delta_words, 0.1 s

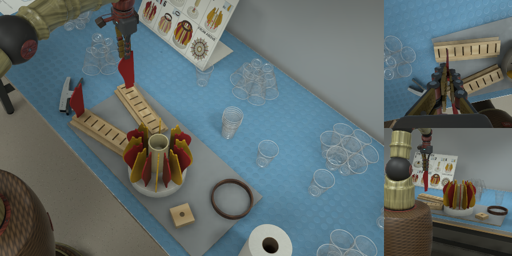R -141 1009 1030, 0 100 0, 53 0 -85, 3. Base. Camera 2096, 8 81 58, 100 -9 0

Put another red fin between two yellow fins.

R right 10 up 33 near 27 cw 11 close 3
